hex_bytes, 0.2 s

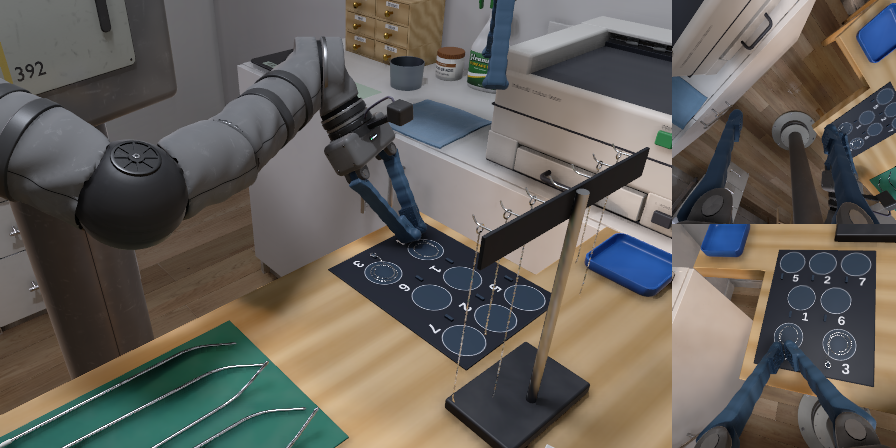R 101 460 694, 51 82 -27, -53 4 -85, 2. L 233 288 875, 0 100 0, -19 0 -98, 124. Camera 477, 0 54 84, 100 1 0

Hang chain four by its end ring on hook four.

800800800800800800F39800800800800800800000
